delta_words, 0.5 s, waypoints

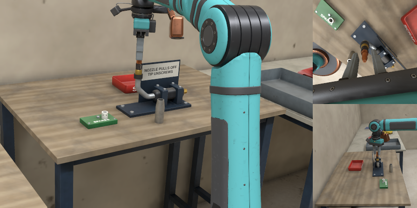R -28 359 1399, 0 100 0, -4 0 100, 30. Camera 1392, 3 35 94, 100 -7 0

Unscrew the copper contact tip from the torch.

R down 13 tipaway 0
